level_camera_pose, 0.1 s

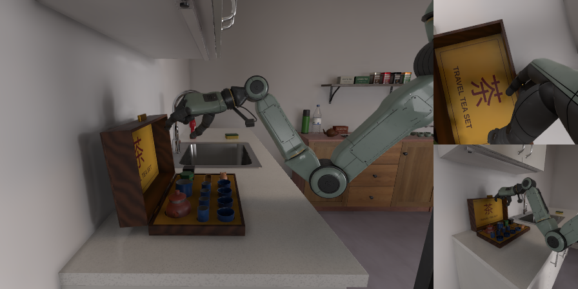R -112 121 703, -61 70 37, -76 -37 -54, 49, tips 19 9 149, 20 103 149, 8 52 90, -13 49 80. Base. Camera 354, 0 23 97, 100 0 0
R472530426439570537424463446049t500500500i500500500m500500500r500500500 B500500500

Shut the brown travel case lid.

R470527425431563535434464434049
